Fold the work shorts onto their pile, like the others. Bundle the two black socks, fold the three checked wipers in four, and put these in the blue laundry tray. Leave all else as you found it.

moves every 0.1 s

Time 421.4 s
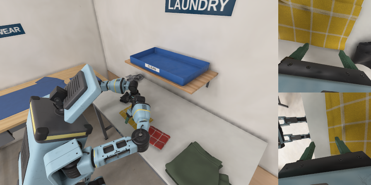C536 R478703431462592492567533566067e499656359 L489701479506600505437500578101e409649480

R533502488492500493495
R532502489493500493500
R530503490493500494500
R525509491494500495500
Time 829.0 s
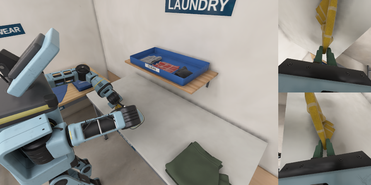C536 R473707449477565572573463557012e488612359 L449683466490577563426537443014e396611472

L500500500
hold
hold
hold
R499501498498501497500 L497505500498500496500
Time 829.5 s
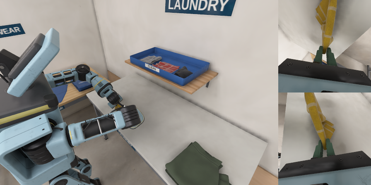C536 R473707449477565572573463557012e488612359 L449683466491578562426537443014e396611472

R497502496496502494500 L494510500496501493500
R493503495495501493500 L493512499495502492500
R498501492495501493500e506539465 L494510497495502492500
R502500490496502493500e504530471 L494509494496501494500
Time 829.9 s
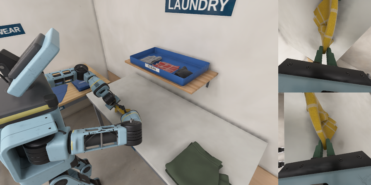C536 R471708447485572568571460558012e491624347 L446688466501582557429541442014e390612478

R502501488497502494500e502516481 L494508491496501495500
R498501487497501496500 L494508489497501495500
R496500486497501496500 L494507489497501496500
R495502484497501496500 L493508487497501496500
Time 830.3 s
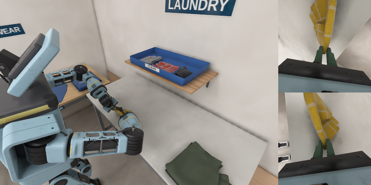C536 R471708440493576564569457559012e492629340 L443692461508585553432543441014e387615480

R496501484497501496500 L494507487497501496500
R496501484496502495500 L495507488496501496500
R495502486496502495500 L495508489496502496500
R495502486497502495500 L495508490497502495500
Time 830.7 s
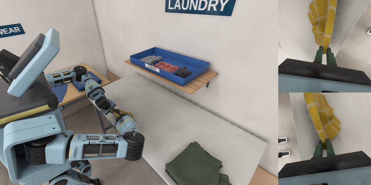C536 R469708433500580560567455559012e492631335 L441695455515587548433544440014e385617482

R496502486497503495500 L495508490497503495500
R495501486497503495500 L495508490497503495500
R495501486497503495500 L496509490497503495500
R495502486496503495500 L496509490497503495500
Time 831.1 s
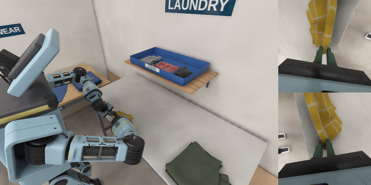C536 R467709427509582556566453559012e492633332 L439699451524587543434547441014e382621483

R495502487496503496500 L496508491497503496500
R497501492498502498500 L498505495498502497500
L500501498499501499500
R500500499 L500500500
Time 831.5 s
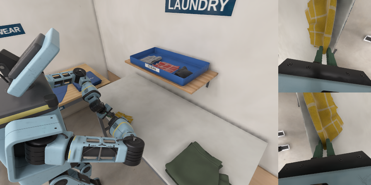C536 R466709424512583554566453558012e492634332 L438700449528587540434548442014e380622484

hold
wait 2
R500501500
R499501500
hold
